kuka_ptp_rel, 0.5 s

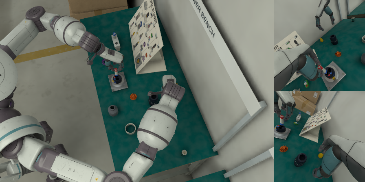R joints -41 115 84 90 107 -60 -20, 813 -380 157, 0 -1 -100, 73 68 -1, 73, tips 21 11 153, 30 104 155, 5 105 155. L joints 119 30 -73 113 64 -78 45, 702 -79 134, -1 0 -100, -81 59 1, 4, tips 21 -41 152, 24 -74 154, 9 -56 78. Torso joints 282. Base. Camera 330 -762 1340, 28 36 -89, 78 -63 -2

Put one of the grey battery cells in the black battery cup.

R: PTP_REL {A1 -0.02, A2 0.03, A3 -0.01, A4 -0.06, A5 0.02, A6 0.01, A7 -0.04}
R: GRIP(73.1)
L: PTP_REL {A1 -1.65, A2 0.85, A3 -0.51, A4 1.40, A5 -2.79, A6 1.48, A7 0.62}
L: GRIP(0.0)
